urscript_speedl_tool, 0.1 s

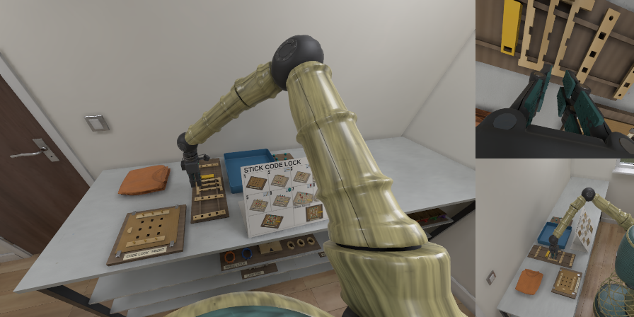R -213 575 579, -1 100 0, 21 0 -98, 21. Base. Camera 1501, 0 60 80, 100 0 0

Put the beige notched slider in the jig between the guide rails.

speedl(in_tool([0.143, -0.070, 0.033, 0.00, 0.00, 0.00]), a=5)
rq_move(207)
set_base([0.000, 0.000, 0.00])
